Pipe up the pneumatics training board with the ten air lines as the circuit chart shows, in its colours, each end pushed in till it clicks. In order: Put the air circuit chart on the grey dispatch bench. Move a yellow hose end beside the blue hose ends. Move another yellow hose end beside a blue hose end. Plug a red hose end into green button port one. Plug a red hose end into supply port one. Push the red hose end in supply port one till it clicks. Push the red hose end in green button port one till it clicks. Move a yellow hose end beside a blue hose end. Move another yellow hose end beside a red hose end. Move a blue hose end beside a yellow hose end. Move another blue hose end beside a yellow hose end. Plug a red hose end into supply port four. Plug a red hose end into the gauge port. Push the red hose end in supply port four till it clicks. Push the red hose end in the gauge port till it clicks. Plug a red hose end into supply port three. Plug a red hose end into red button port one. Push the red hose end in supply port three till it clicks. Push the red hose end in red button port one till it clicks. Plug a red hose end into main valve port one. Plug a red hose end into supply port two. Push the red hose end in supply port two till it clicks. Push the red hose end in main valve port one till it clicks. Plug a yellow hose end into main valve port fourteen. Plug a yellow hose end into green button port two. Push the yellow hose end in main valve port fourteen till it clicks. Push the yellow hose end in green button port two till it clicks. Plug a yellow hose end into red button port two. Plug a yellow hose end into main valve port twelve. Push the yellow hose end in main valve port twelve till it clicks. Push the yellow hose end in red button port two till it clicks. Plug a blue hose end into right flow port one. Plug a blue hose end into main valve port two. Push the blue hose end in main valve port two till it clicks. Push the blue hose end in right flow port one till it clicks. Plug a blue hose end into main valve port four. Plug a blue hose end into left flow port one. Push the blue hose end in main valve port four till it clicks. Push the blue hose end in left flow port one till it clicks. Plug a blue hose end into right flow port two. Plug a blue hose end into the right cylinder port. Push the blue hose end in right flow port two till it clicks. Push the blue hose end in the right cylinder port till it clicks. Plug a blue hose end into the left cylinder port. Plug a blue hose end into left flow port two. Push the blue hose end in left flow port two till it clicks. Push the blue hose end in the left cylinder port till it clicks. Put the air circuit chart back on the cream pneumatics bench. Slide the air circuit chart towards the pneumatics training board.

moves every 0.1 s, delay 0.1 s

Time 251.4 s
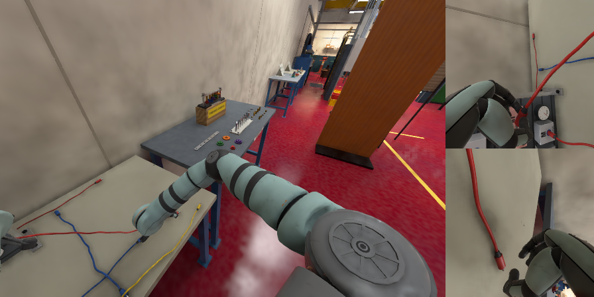C535 R457652347550582528451500587012t514522590i515557592m505536562e504570329 L364608293450582472549500413003t514473591i516452592m505462554e416613229 E462531

R501513499
R501511499
R501507499500500500500
R500504499
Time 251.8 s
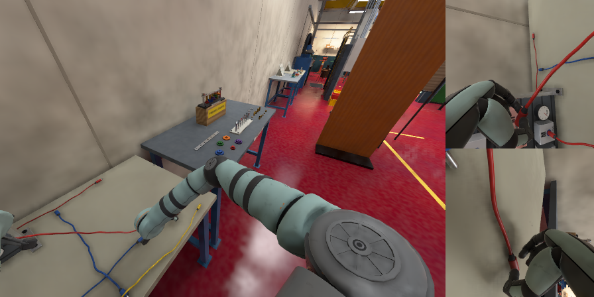C535 R457658347550582528452500587012t514522590i515557592m505536562e503574327 L364608293450582472549500413003t514473591i516452592m505462554e416613229 E462531

hold
R501499499
hold
Ri500501500
hold
Rt500502500i500498500
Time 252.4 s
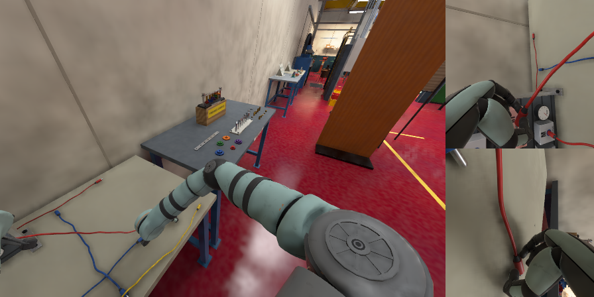C535 R457659347550582528451500587012t514522590i515557591m505536562e503575327 L364608293450582472549500413003t514473591i516452592m505462554e416613229 E462531

R501498500t500505500i500495500
R501497500
Ri500495500
Ri500495500
R501498499t500501500i501495500
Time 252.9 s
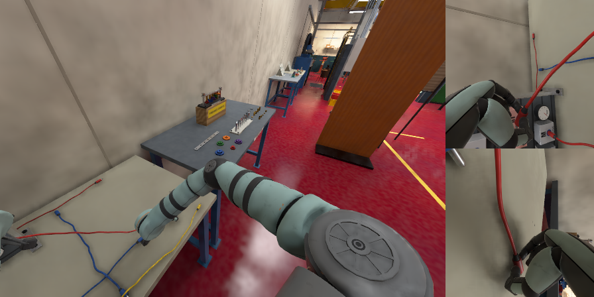C535 R457659347550582528451500587004t515527590i515551592m505536562e503575327 L364608293450582472549500413003t514473591i516452592m505462554e416613229 E462531

Rt500502500i501495500
Rt500499500i500499499
Rt500502498i500497497m500500499
Rt501505497i501495496m501500497
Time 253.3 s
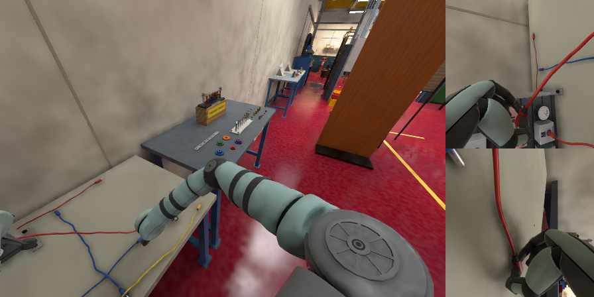C535 R457659347550582528451500587004t514526590i515549591m505536562e503575327 L364608293450582472549500413003t514473591i516452592m505462554e416613229 E462531

R501497499t501507497i501494497
R500493499t501507497i501493497m500500497
R500488500500498500500m500500497 L502498499500502500500e495498496
R498483500499493500500t501507497 L505499498499505500500e491499491
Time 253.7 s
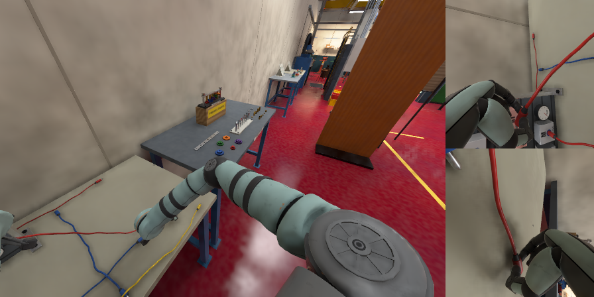C535 R456657347550582528451500587003t515527590i515549591m505536559e503574327 L364608293450582472549500413003t514473591i516452592m505462554e416613229 E462531

R495478500498488500500m500500497 L509499497499509499500e493501489
R491475501498483499500 L512499496498514499500
R489474502498479499500 L515500496497518499500
R488474503497476499500m500500498 L517501495497520498500t501496498
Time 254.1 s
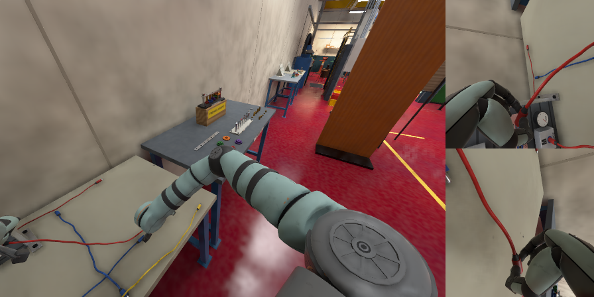C535 R452647348542583538430503572003t515527590i515548591m505536555e508564332 L368609292446582480529496404003t514473591i516452592m505462554e414615223 E462531

R487473503497475499500e513475510 L517500495497520498500t501495498
R487473503497474499500 L517500495497520498500t501494497i501505497m500500499
R488473503497474498500 L517500495497521498500t501493497i501506497
R488473503497475498500t500508497m500501499 L516500495497521499500i501507496
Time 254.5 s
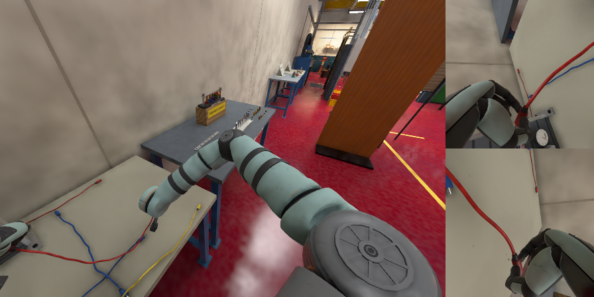C535 R446636350527583548408508539003t515527590i515548591m505536554e514554337 L376609290443582494498491400003t515472590i516452592m505462554e413617218 E462531

R487472503497475498500 L516500495497520499500t501492496m500500499
R487473503497474497500 L516500495496520498500
R487474504498474497500 L516500496496521498500
R487473504498475497500e503476498 L516500496497521498500
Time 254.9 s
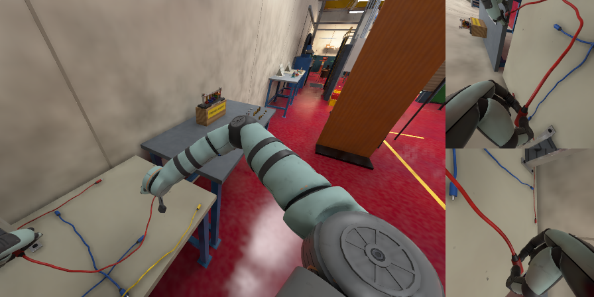C535 R440626351513584552401512506003t515527590i515549591m505537553e518547338 L382610289444583505471487405003t515472590i515452592m505462553e412618214 E462531

R488473504498475497500e499472495 L516500495497520498500
R489475503499477498500 L514500495497519498500
R490477503499480498500 L513500496497517498500
R492483502499485498500 L510500497498512499500
